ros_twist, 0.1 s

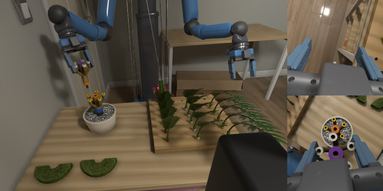R 577 -358 985, 43 30 -85, 59 -81 1, 70. L 554 383 855, 50 2 -87, 3 -100 0, 94. Base. Camera 1266 -165 1264, -84 6 -55, 11 99 -6

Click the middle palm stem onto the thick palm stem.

right_twist: {linear: {x: 0.095, y: 0.067, z: -0.011}, angular: {x: 0.00, y: 0.00, z: 0.00}}
right_gripper: {position: 0.060}
left_twist: {linear: {x: 0.000, y: 0.000, z: 0.000}, angular: {x: 0.00, y: 0.00, z: 0.00}}
left_gripper: {position: 0.094}
cmd_vel: {linear: {x: 0.000, y: 0.000}, angular: {z: 0.00}}
